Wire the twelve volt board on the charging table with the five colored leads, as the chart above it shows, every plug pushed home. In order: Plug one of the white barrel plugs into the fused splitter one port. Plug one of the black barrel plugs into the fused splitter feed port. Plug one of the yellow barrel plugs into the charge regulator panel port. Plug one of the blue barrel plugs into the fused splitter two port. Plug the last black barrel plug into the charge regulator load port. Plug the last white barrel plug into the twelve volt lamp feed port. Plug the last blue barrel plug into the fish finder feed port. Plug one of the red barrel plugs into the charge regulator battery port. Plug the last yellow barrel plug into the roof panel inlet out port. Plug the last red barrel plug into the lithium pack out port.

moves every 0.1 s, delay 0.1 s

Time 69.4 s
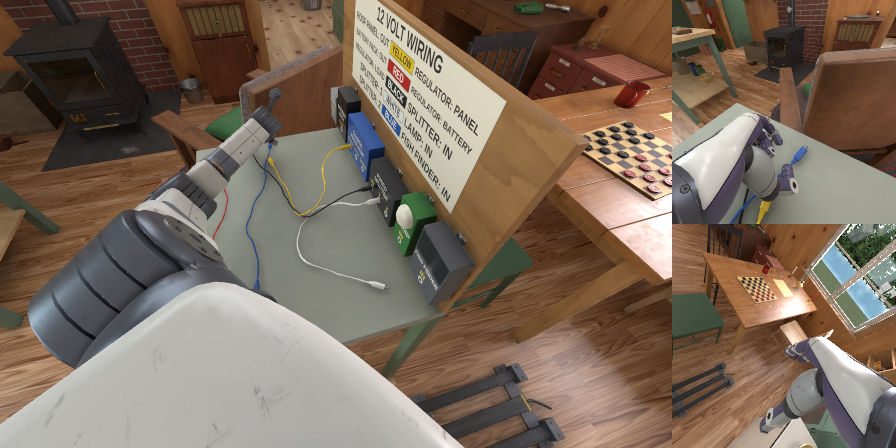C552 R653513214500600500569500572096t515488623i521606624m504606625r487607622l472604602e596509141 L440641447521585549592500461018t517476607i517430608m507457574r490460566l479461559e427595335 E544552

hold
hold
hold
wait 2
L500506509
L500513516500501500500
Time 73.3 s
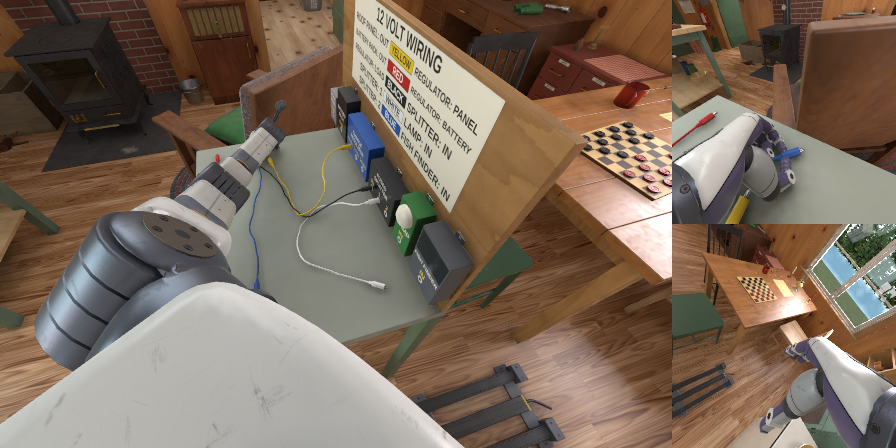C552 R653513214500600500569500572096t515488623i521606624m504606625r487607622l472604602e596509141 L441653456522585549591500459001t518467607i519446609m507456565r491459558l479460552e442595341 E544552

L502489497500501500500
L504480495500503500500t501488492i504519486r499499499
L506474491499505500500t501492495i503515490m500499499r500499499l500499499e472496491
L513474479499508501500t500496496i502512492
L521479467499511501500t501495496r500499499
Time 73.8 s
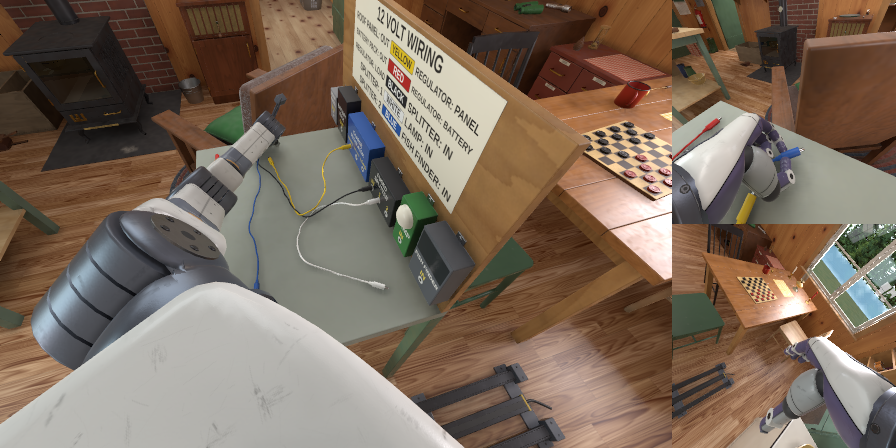C552 R654513214500600500569500572096t515488623i521606624m504606625r487607622l472604602e596509141 L442646453523585548590500455001t517467607i519446609m507455563r490458556l478459551e435595338 E544552

L527486459499512501500t501493495i503514490
L529491456498511500500t501491494i502516488
L530494455498511500500t501489493i503518487
L531494455498511500500t501487492i504519486e474493484
L530494455499510501500t502486490i505520484e478492486
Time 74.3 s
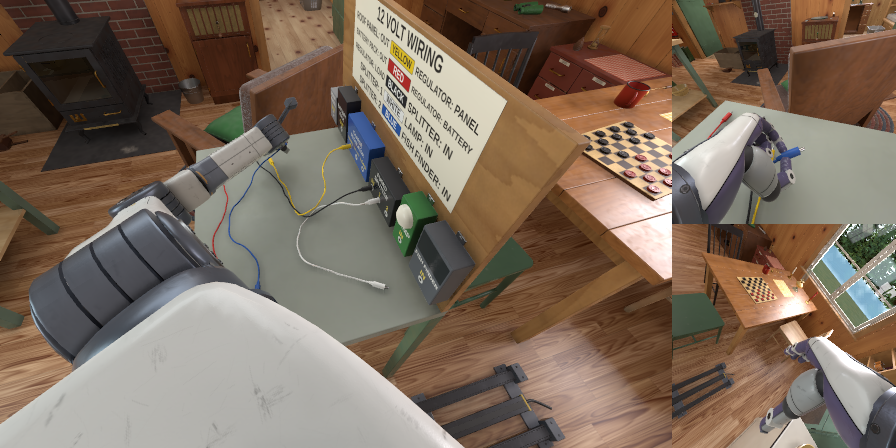C552 R654513214500600500569500572096t515488623i521606624m504606625r487607622l472604602e596509141 L456639432530586541579501439002t518467607i519446609m507455562r490457556l478458550e416595327 E544552

L529494455499510501500
L530494455498511500500
L530494455498511500500i505519485e487496490
L530494455499511501500e490496492
L530494455499511501500e493498494
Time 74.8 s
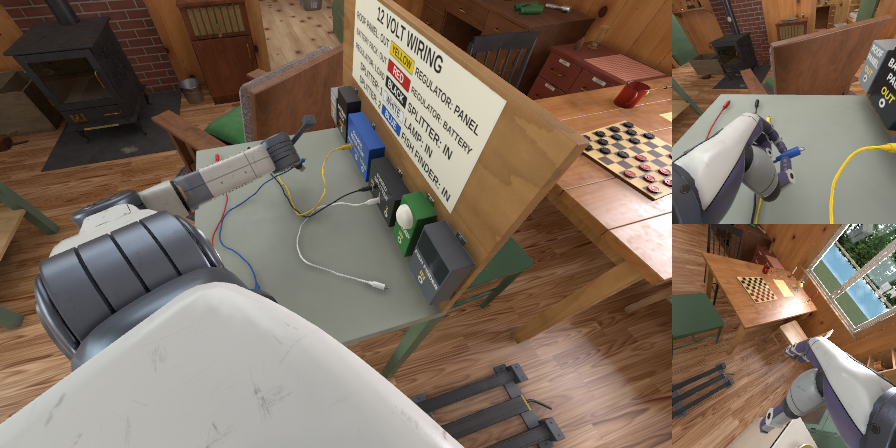C552 R654513214500600500569500572096t515488623i521606624m504606625r487607622l472604602e596509141 L470636411535587534568501427001t518467607i519446609m507455562r490457556l478458550e407592321 E544552

L530494455499510501500e495500495
L530494455498510501500e498501497
L530493455498511501500e500502498
L530494456499511501500e503504499
L530494457499510501500e505507501
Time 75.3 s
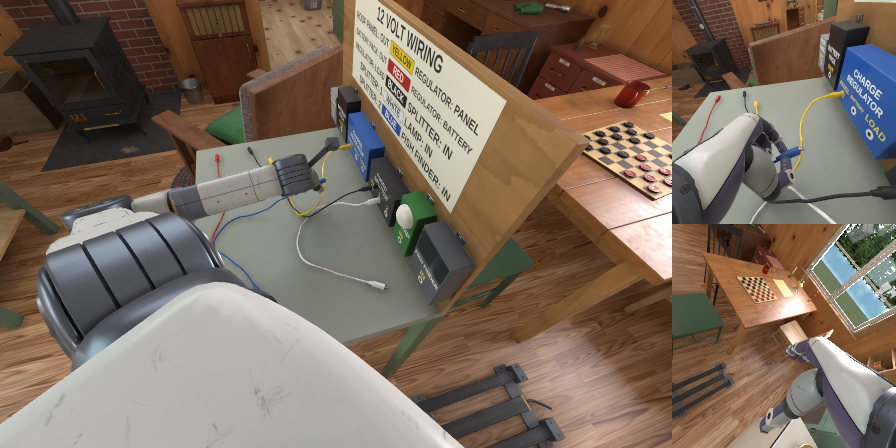C552 R653513214500600500569500572096t515488623i521606624m504606625r487607622l472604602e596509141 L488632384539589525551501414001t518467607i519446609m507455562r490457556l478458550e405592318 E544552

L530494457499510500500e509510501
L530494457499511501500e512514501
L530496458499511501500t500488492i504518486e516517501
L530501468499510501500t500493495i503514490r500499499e519518502
L529507479499509501500t500496497i503513492
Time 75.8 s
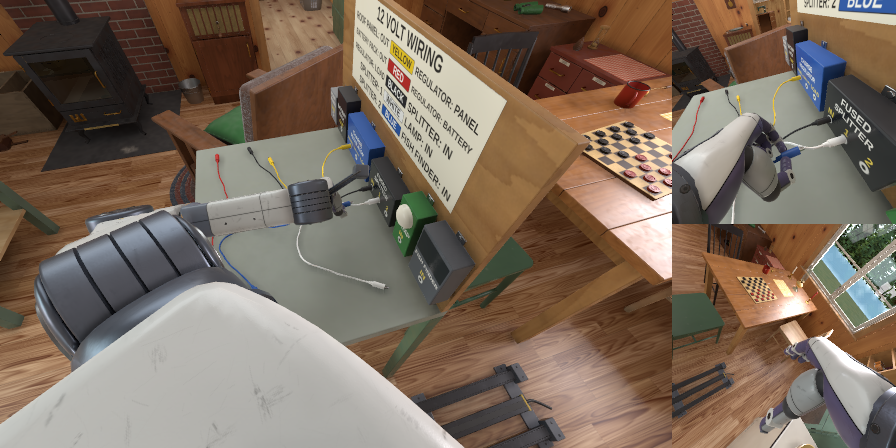C552 R654513214500600500569500572096t515488623i521606624m504606625r487607622l472604602e596509141 L504629362541590516535501406001t518467607i519446609m507455562r490457556l478458550e411598319 E544552

L525512492499508501500t500497497i503512492
L519514501499507500500
L510509503500504500500i503512492
L503503501t500495496i503513491
Lt500496497i503512492
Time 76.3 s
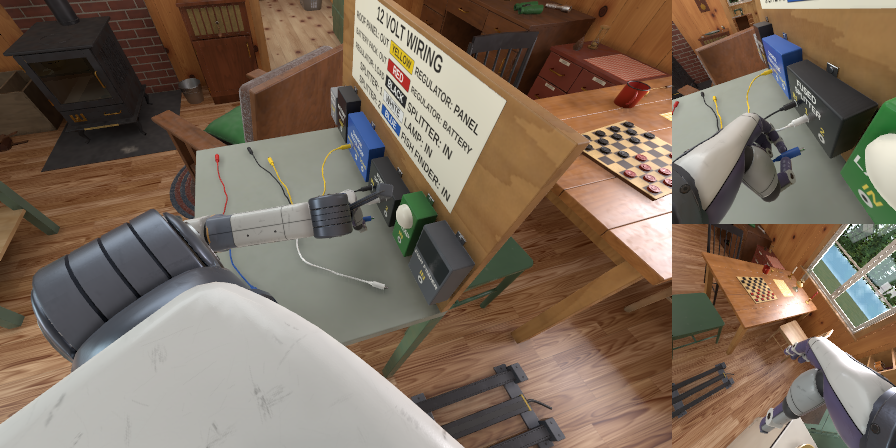C552 R653513214500600500569500572096t515488623i521606624m504606625r487607622l472604602e596509141 L515634357542590510522500403002t518467607i519446609m507455562r490457555l478458550e418605319 E544552

L500500500r500500501
hold
hold
L506499502500499499500
L512499504500498499500t500495496i503513491
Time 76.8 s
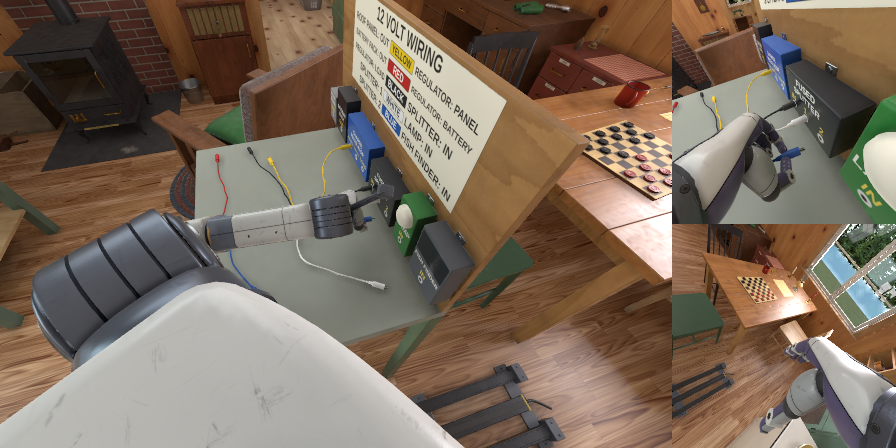C552 R653513214500600500569500572096t515488623i521606624m504606625r487607622l472604602e596509141 L515634357542590510522501403002t518467607i519446609m507455562r490457556l478458550e419605319 E544552

L514498505500497499500
L513498505500497499500
L511499504
L509500503
L508500502
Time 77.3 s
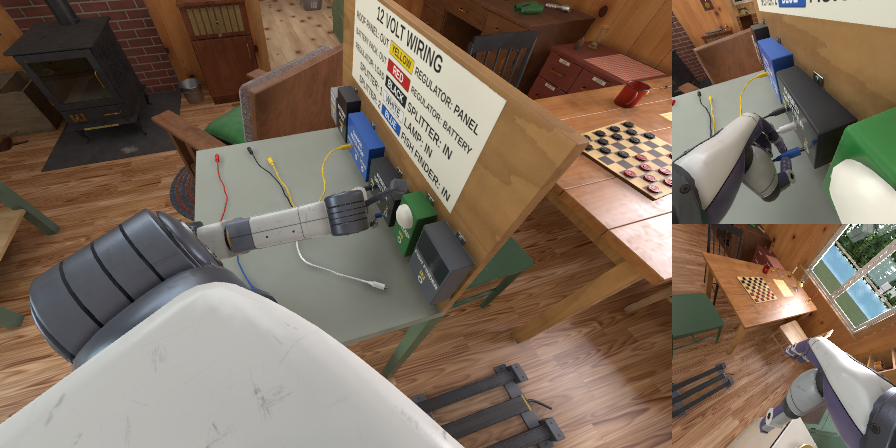C552 R653513214500600500569500572096t515488623i521606624m504606625r487607622l472604602e596509141 L522633359543590512526500403002t518467607i519446609m507455562r490457556l478458550e426610320 E544552

L508500501
L506500501t500493495i503515489
Lt501491494i504517488
Lt501489493i504518486
Lt502487492i504520484
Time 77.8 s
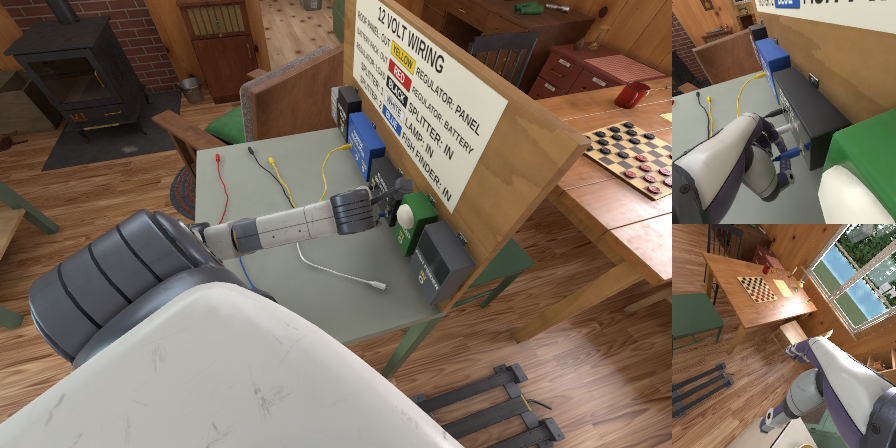C552 R654513214500600500569500572096t515488623i521606624m504606625r487607622l472604602e597509141 L524633360543590512526500404002t517467607i519446609m507455562r490457556l478458550e430611320 E544552

Lt502485490i505522482
Lt502484490
hold
L504499500t503484490
L505499499
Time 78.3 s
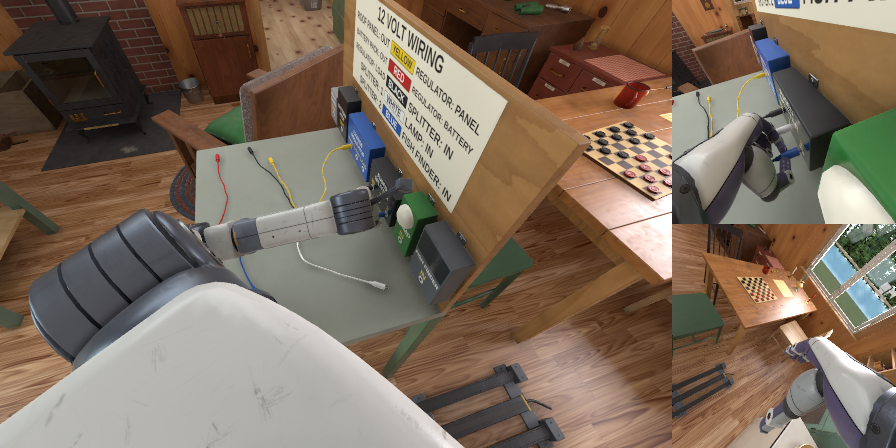C552 R654513214500600500569500572096t515488623i521606624m504606625r487607622l472604602e597509141 L524633360543590512526500404001t517467607i519446609m507455562r490457556l478458550e430611320 E544552

L507499499
L509499499
L511499500
L511499500
L510499500
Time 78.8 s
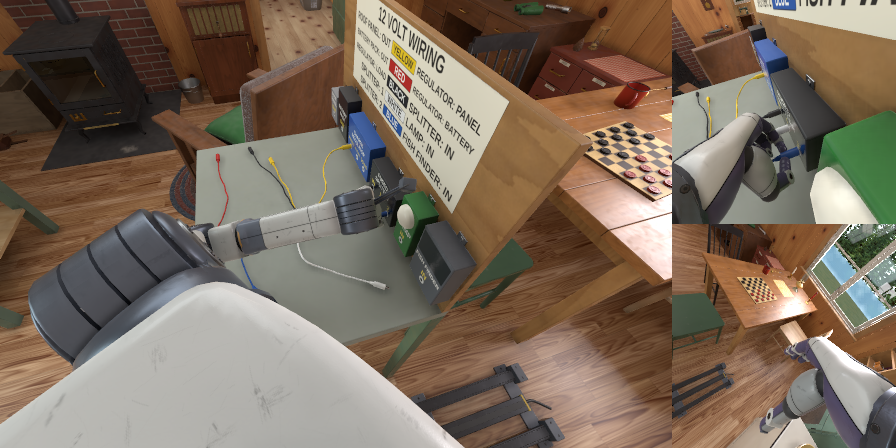C552 R654512214500600500569500572096t515488623i521606624m504606625r487607622l472604602e597509141 L526633360543590512527500404001t517466607i519445609m507455562r490457556l478458550e432612320 E544552

L509499500t503483489i505521484
L510499500
Le505500504
hold
hold
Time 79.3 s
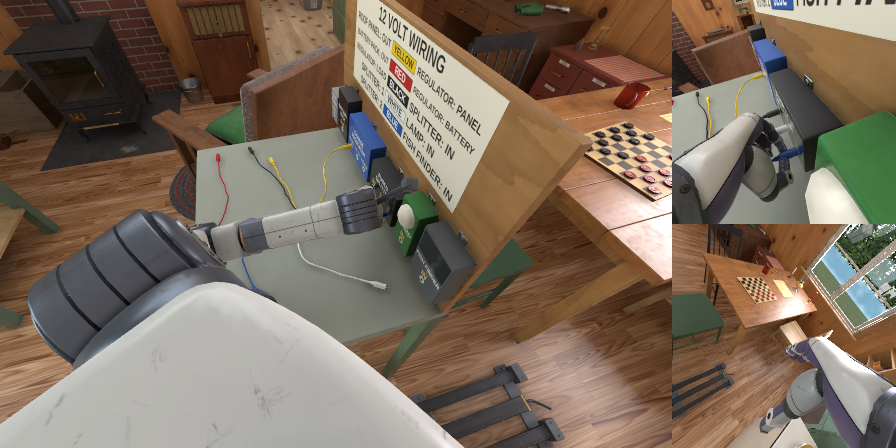C552 R654512214500600500569500572096t515488623i521606624m504606625r487607622l472604602e597509141 L526633360543590512527500404001t515466606i518445609m507455562r490457556l478458550e433612321 E544552

hold
L503499500
L499500500
L497500499
L497500499
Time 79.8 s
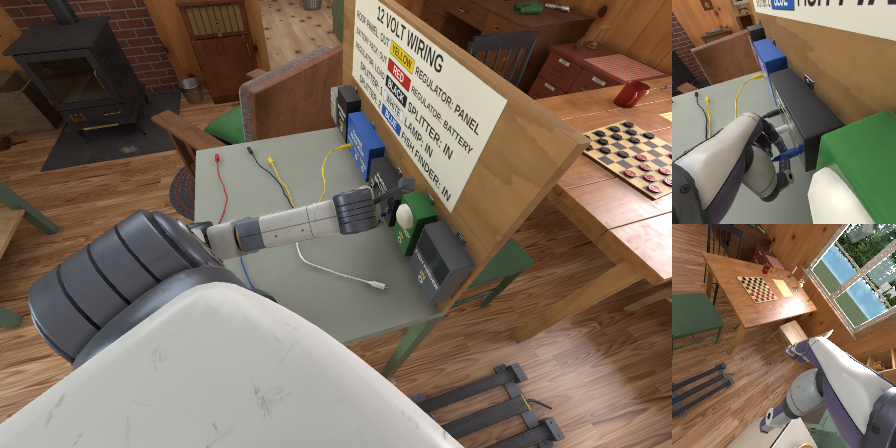C552 R654512214500600500569500572096t515488623i521606624m504606625r487607622l472604602e596508141 L525633360543589512526500404001t516466607i518445610m507455562r490457556l478458550e431611321 E544552

hold
hold
hold
L498500499
hold
hold
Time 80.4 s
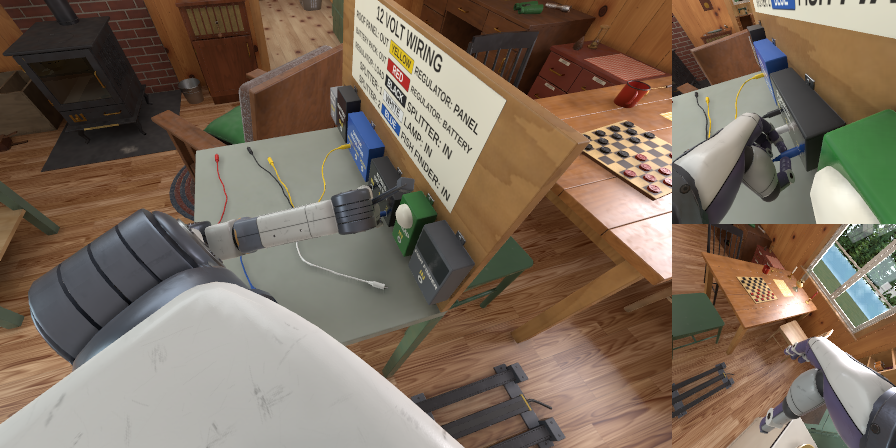C552 R653513214500600500569500572096t515488623i521606624m504606625r487607622l472604602e596508141 L524633360543590512526500403001t517466607i519445610m507455562r490457556l478458550e429611321 E544552

L499500500t501491496i503512493
L500500500t499500500i500501500
L500500500t500502500i500498500
L501501501t500504500i499496500
L501501501t500510499i499487498m500501503r500501502l500501501
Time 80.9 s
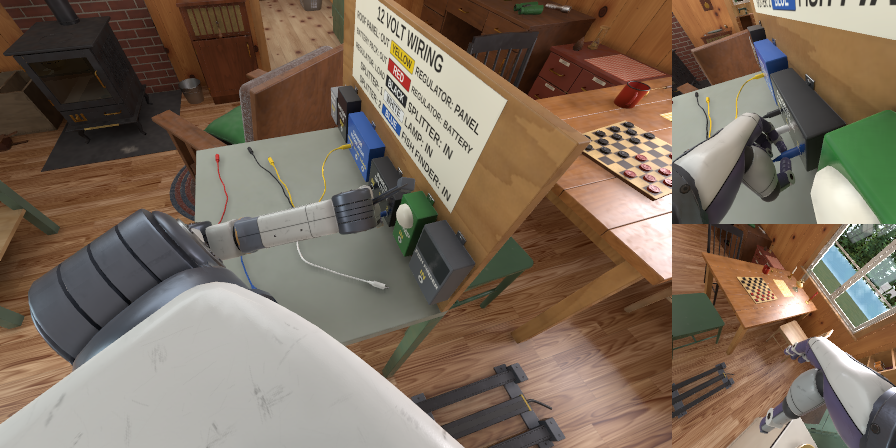C552 R654513214500600500569500572096t515488623i521606624m504606625r487607622l472604602e596508141 L525633360543589512526500403003t517467607i518444610m507455562r490457556l478458550e430611321 E544552

Lt500511500i499486498m500501506r500502506l501502505
Lt500506499i499492498r500501504l500502504
Lt500498500m499500506r500503504l501502504
L499499501t500499500i499495500m499500506r500502504l500501504
L494491499500499500500i499495500r500501505
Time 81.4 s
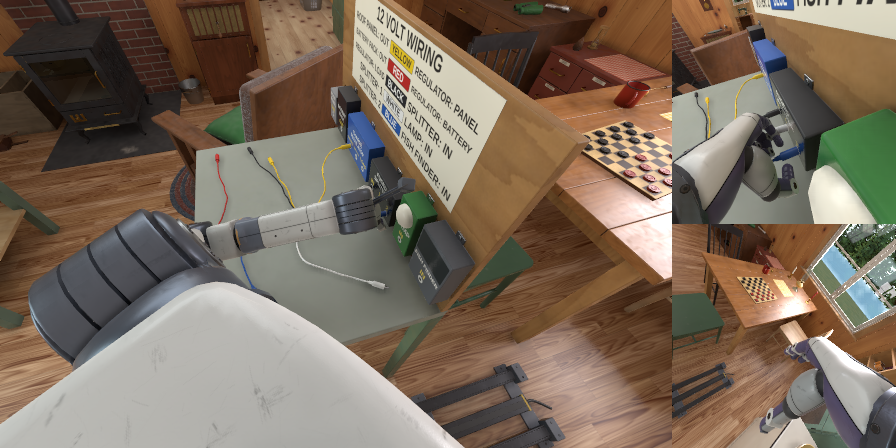C552 R653513214500600500569500572096t515488623i521606624m504606625r487607622l472604602e596508141 L525633360543590512526500403016t517476607i517433607m506456570r490460562l479461555e430611321 E544552

L487483498500497500500i499494500m500501503l500500503
L477477501500491500500i500498500
L469477507500486499500i500501500m500500501e488491502
L463487519501484499500e480487500
L459498530501484499500l500500501
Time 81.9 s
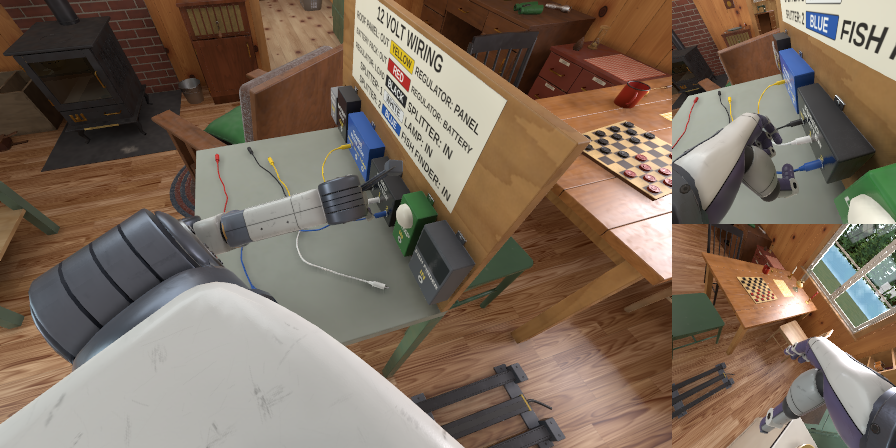C552 R653513214500600500569500572096t515488623i521606624m504606625r487607622l472604602e596509141 L516625361542589517537500407019t517477607i517428607m506457574r490460566l478461559e426609322 E544552

L458506535500484499500t500499500
L457507537501484499500i500501500e478488494
L458507537501485499500e481488495
L458507537501485500500e485490495
L459507536501485500500e489494495
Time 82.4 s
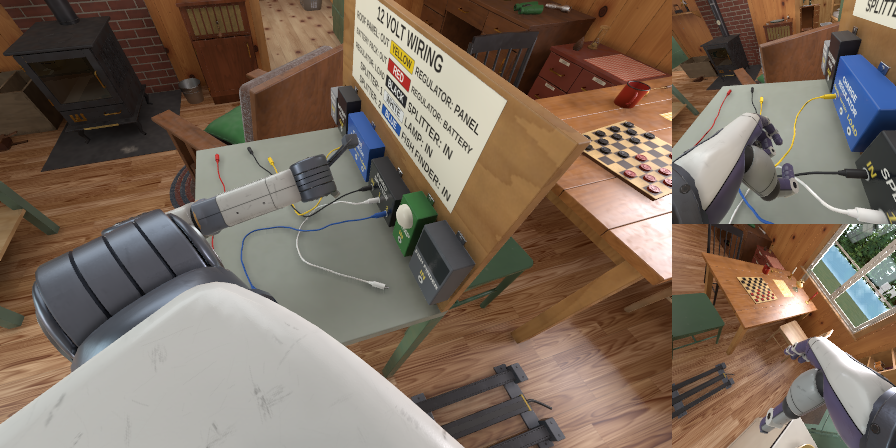C552 R654513214500600500569500572096t515488623i521606624m504606625r487607622l472604602e596509141 L494626379537588529562500421018t517476607i517430607m506456574r490460566l478461560e414602319 E544552

L459507536501485499500e492495497
L458507537501484499500e495497498
L459507537501484500500e499498500
L459507536501485500500e501499502
L459507536501485500500e503500504
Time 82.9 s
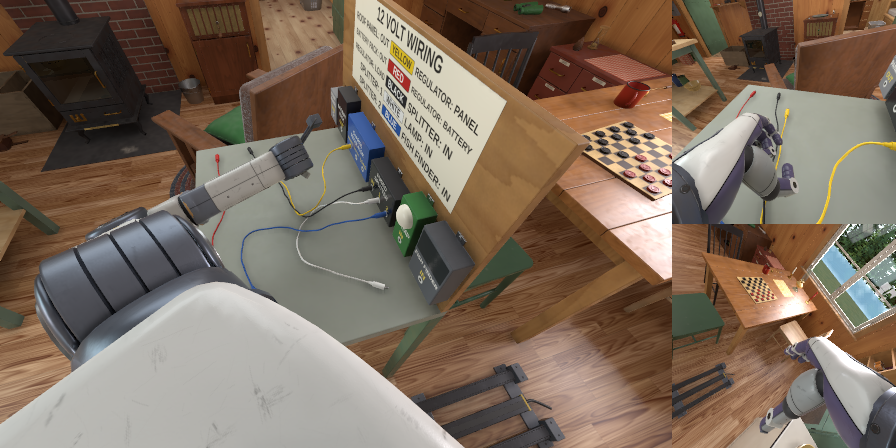C552 R653513214500600500569500572096t515488623i521606624m504606625r487607622l472604602e596509141 L469631401528587540582500443018t517476607i517430607m506456574r490460566l478461560e410600317 E544552

L459507537502484500500e505499507
L460507537502485500500e508499509
L459507537501485500500e510499511
L459507537501484500500e513499514
L460507536502484500500e516498516
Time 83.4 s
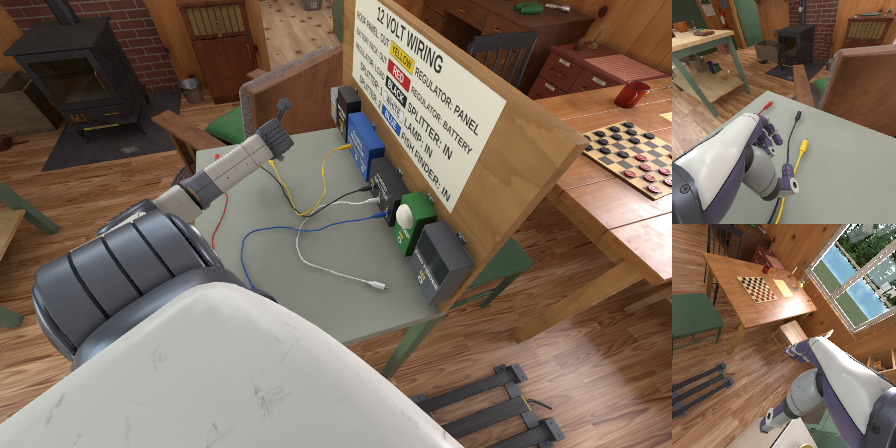C552 R654513214500600500569500572096t515488623i521606624m504606625r487607622l472604602e596509141 L447634420516586548595500468018t517476607i517430607m506456574r490460566l478461560e413599321 E544552

L461507536502485500500e519497518
L465509534501486500500e523497520
L471512531501486500500e527498521
L483517524501488500500
L493519516501491500500
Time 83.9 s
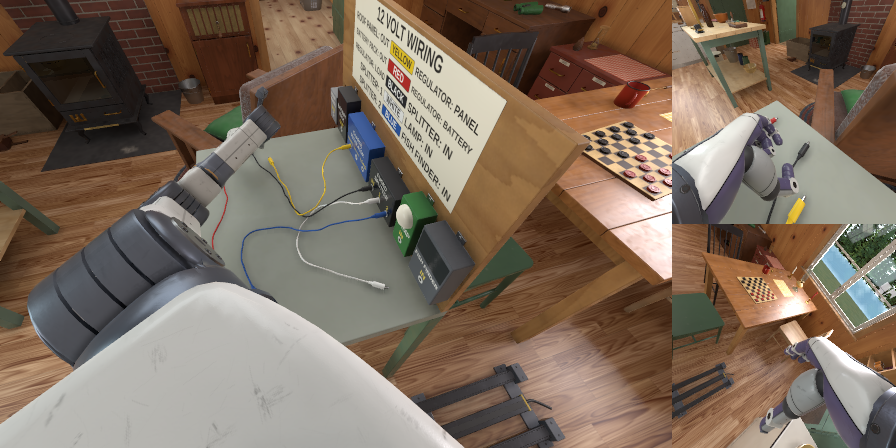C552 R654513214500600500569500572096t515488623i521606624m504606625r487607622l472604602e596509141 L428639438503585552600500494018t517476607i517430607m506456574r490460566l478461560e424597331 E544552

L500512508501495501500
hold
L501500500
hold
hold
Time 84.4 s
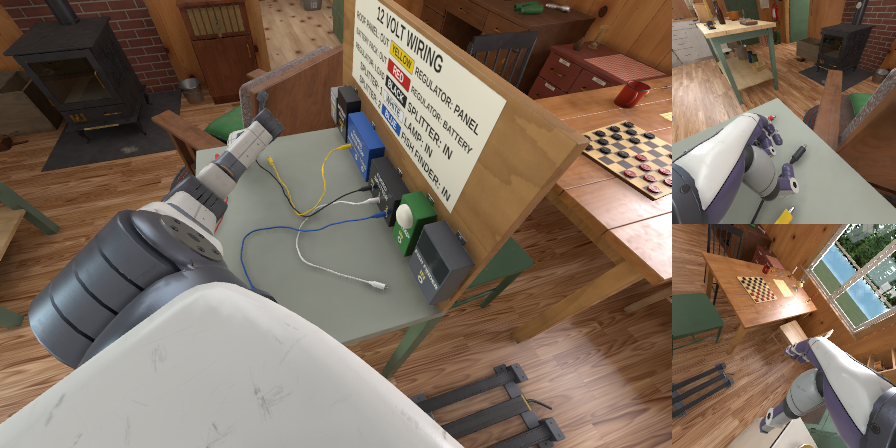C552 R654513214500600500569500572096t515488623i521606624m504606625r487607622l472604602e596509141 L427644441500585553600500501018t517476607i517430607m506456574r490460566l478461560e432598335 E544552

hold
L499507508
L497513514
L497517514
L497517511500499500500
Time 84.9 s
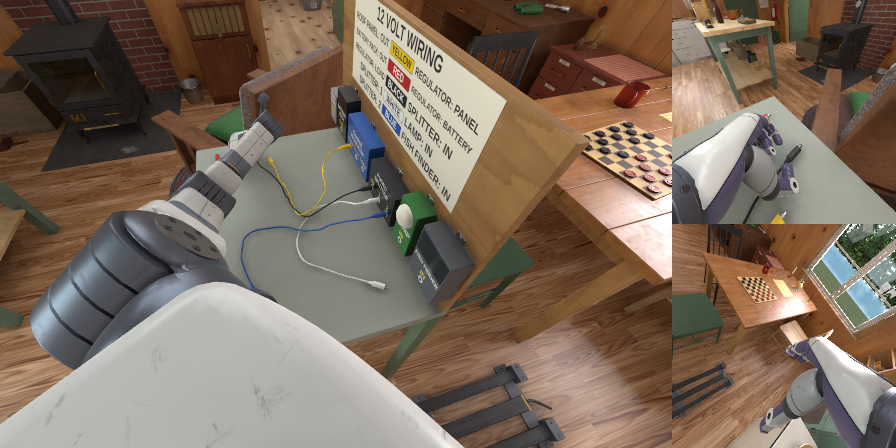C552 R653513214500600500569500572096t515488623i521606624m504606625r487607622l472604602e596509141 L426647445500585553600500500018t517476607i517430607m506456574r490460566l478461560e436597337 E544552

L498516507
L499513504
L499508501
L500503500
hold
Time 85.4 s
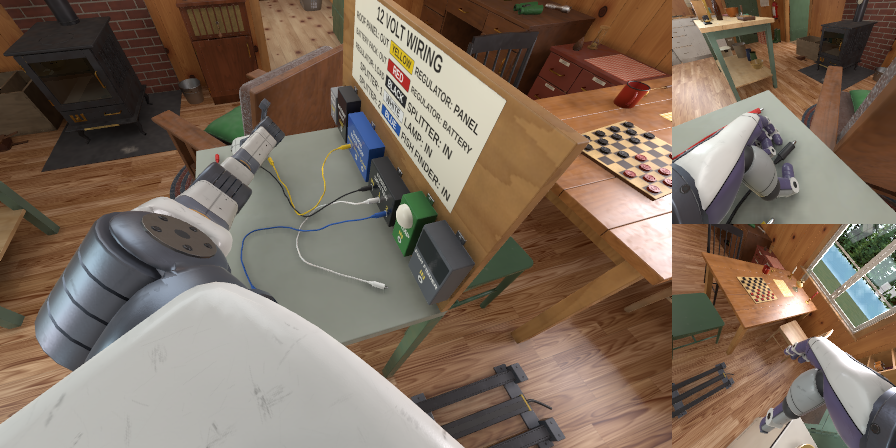C552 R653513214500600500569500572096t515488623i521606624m504606625r487607622l472604602e596509141 L425653448499585553600500501018t518476606i517430607m506456574r490460566l478461560e443595341 E544552

Lt499496500i500504501
hold
Li501505500
Lt500497500i501505500
Li501505500
Lt500498500i500505500
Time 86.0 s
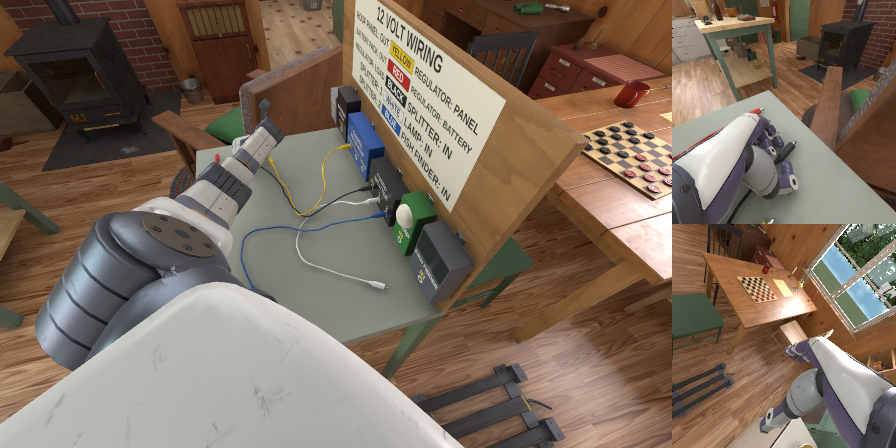C552 R653513214500600500569500572096t515488623i521606624m504606625r487607622l472604602e596509141 L425653448499585553600500501012t518472606i518435608m506456574r490460566l478461560e443595342 E544552

Lt499498500i500505500
Lt499497500i500505500
Lt500496500i501505500
Lt500497500i501505500
Lt500495498i501505497m500500499r500500499l501500499
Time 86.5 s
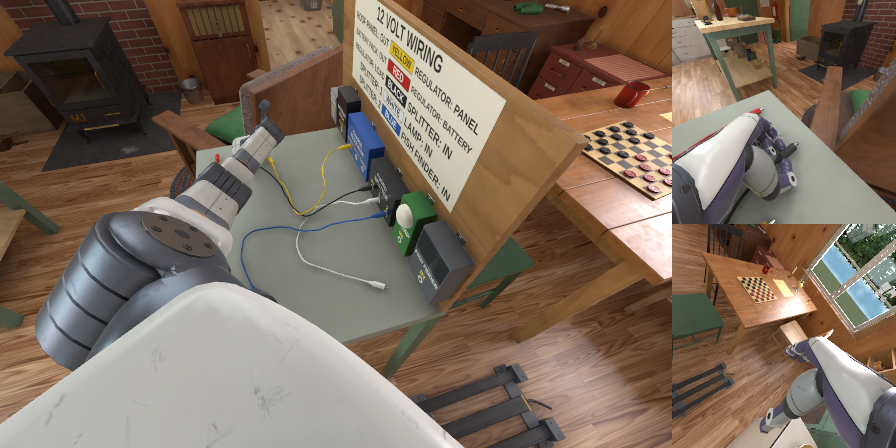C552 R653513214500600500569500572096t515488623i521606624m504606625r487607622l472604602e596509141 L425653448499585553600500501006t518469606i518441608m506456574r490460566l478461560e443595342 E544552

Lt501488494i502511493m500500497r500500497l501500497
Lt502483490i503515489
L500502500t502485492m500500497r500500497l501500497
Lt502484492i503517490m500500497r500500497l501500497
Lm500500497r500500497
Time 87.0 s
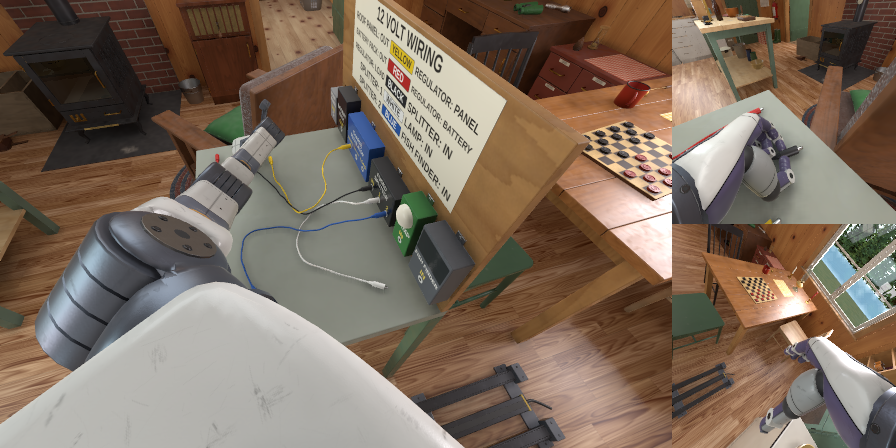C552 R653513214500600500569500572096t515488623i521606624m504606625r487607622l472604602e596509141 L425654447499585553600500501001t517465605i519443607m506456572r490460563l479461557e443595341 E544552

Lm500500497r500500497l500500498
Lm500500497r500500497l500500498
hold
Lt503484491m500500497r500499498l500499498
hold
Lm500500497r499499498
hold
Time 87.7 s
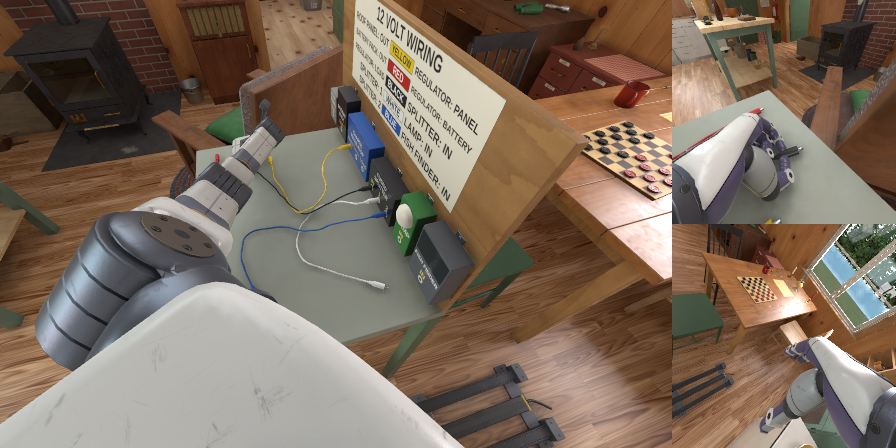C552 R653513214500600500569500572096t515488623i521606624m504606625r487607622l472604602e596509141 L425653448499585553600500501000t517465605i519444608m506456565r491459558l479460552e443595342 E544552

L501502500i504517488m500499498r499499499l500499499
L502496499
L504488498500502500500
L505478496500506500500t503486493i503515490r500498499l500499499
L508473493499511500500t502490496i502511493
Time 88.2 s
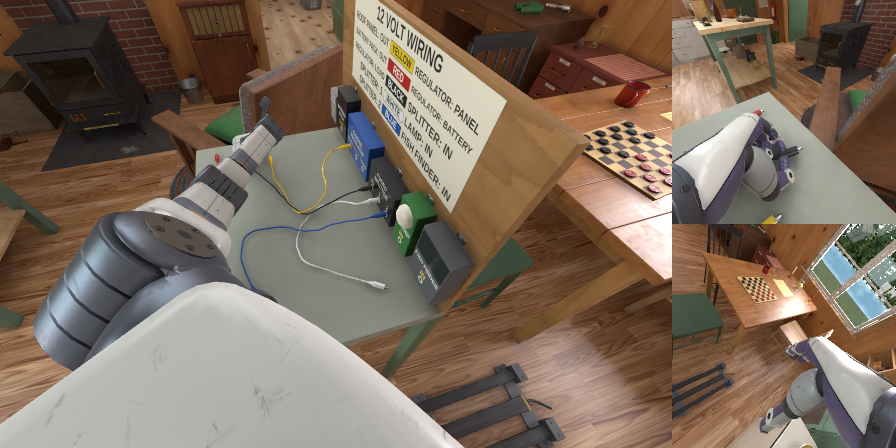C552 R653513214500600500569500572096t515488623i521606624m504606625r487607622l472604602e596509141 L426651447500585553600500500001t517465605i519444608m506455562r490458556l478459551e441596340 E544552

L519473485498516500500t502493497i502509495
L531478476498520500500t502491496i502511493e460502478
L539484471498521500500t503489495i503512492e463500478
L543488469498522500500t503487494i503514491e469499480
L543491468498521500500t503485493i504515490e476498483
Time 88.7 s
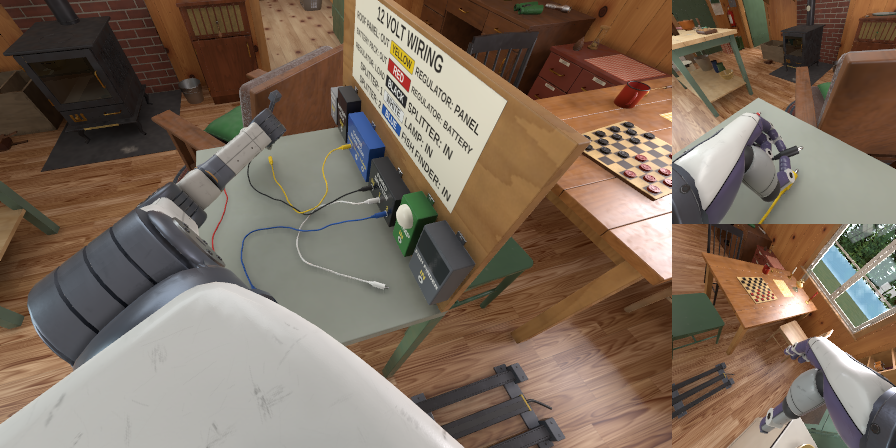C552 R654513214500600500569500572096t515488623i521606624m504606625r487607622l472604602e596509141 L439639437514586549596501472001t517465606i518444608m506455562r490457556l478458550e423598330 E544552

L543491468498520500500t503484491i504517488e480497486
L542490469498520500500e484496489
L542491469498520501500e487496492
L543491469499520501500e489495494
L544492469499521501500e492495497
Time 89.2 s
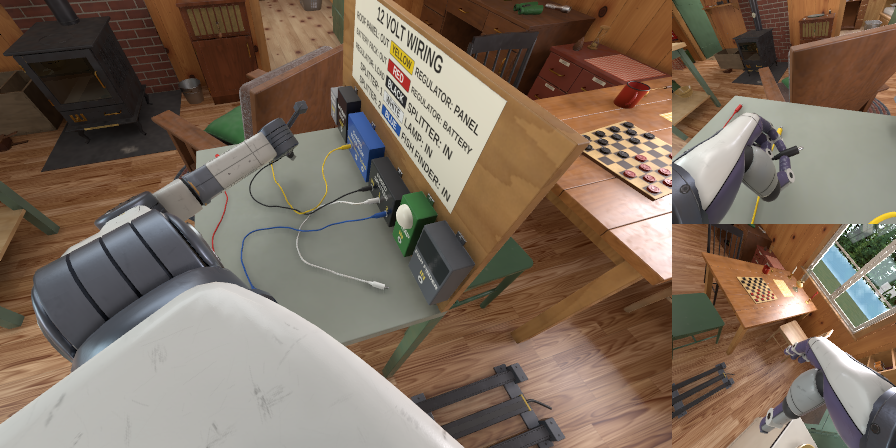C552 R653513214500600500569500572096t515488623i521606624m504606625r487607622l472604602e596509141 L462634421529588538579501439001t517465606i519444608m506455562r490457556l478458550e413596323 E544552

L543491469498521501500e494494499
L543491469498520500500e497495501
L544491470499521500500e499496503
L543493472499521501500e502497505
L539499479499519501500e506499507
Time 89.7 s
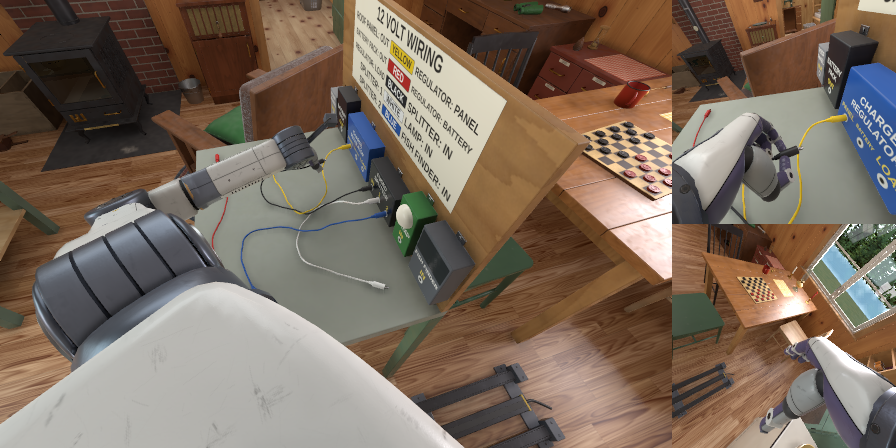C552 R654513214500600500569500572096t515488623i521606624m504606625r487607622l472604602e596509141 L485630404539589524552500414001t517465606i519444608m506455562r490457556l478458550e411594323 E544552

L534505488499517501500t503486493i503515490
L528511497499515501500t503484491i504517488
L520513503499512500500t503486493i503515490
L511509503500507500500t503484491i503517488
hold
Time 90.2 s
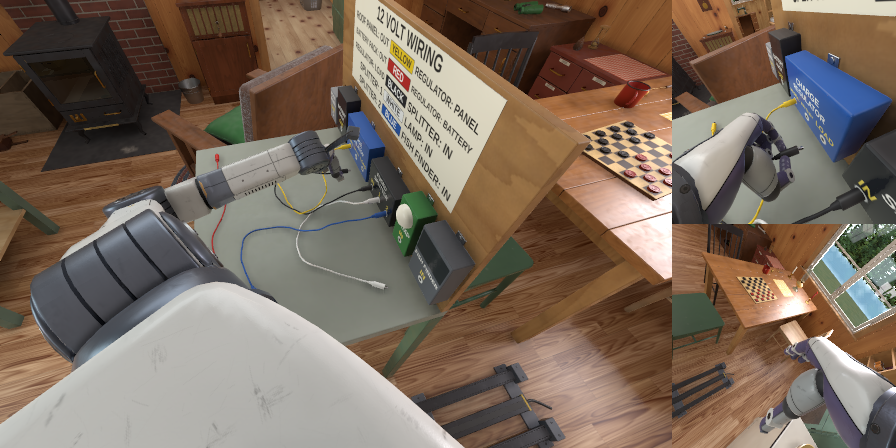C552 R653513214500600500569500572096t515488623i521606624m504606625r487607622l472604602e596508141 L503633398542590510523500403001t518465606i519444608m506455562r490457556l478458550e415595326 E544552

L500500500t503486493i503515490
Lt503490496i502512493
Lt502494498i501508495r500500499
hold
hold
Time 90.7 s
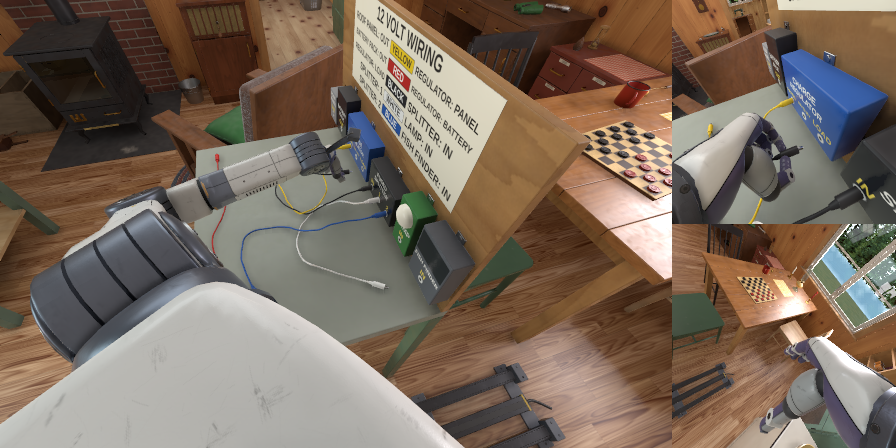C552 R653513214500600500569500572096t515488623i521606624m504606625r487607622l472604602e596508141 L503633398542590510522500403001t518466606i518444608m506455562r490457556l478458550e416595327 E544552

hold
L507500502500499499500t502492496i502509494r500500501
L513500504500498499500
L515500505500497499500
L515500505500497499500t502492497
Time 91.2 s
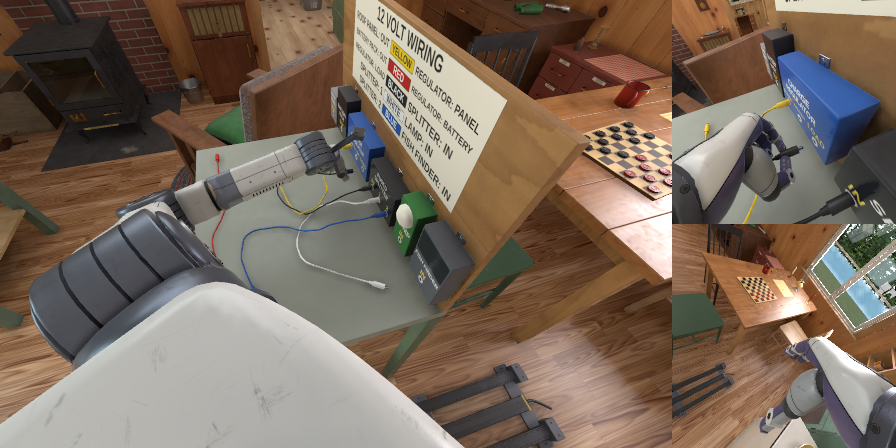C552 R653513214500600500569500572096t515488623i521606624m504606625r487607622l472604602e596508141 L506633399543590511524500403001t518466606i519444608m506455562r490457556l478458550e419597327 E544552

L512501503
L510500502
L508500502
L507499502t502491496i502510494
L506500501t503489495i503512493
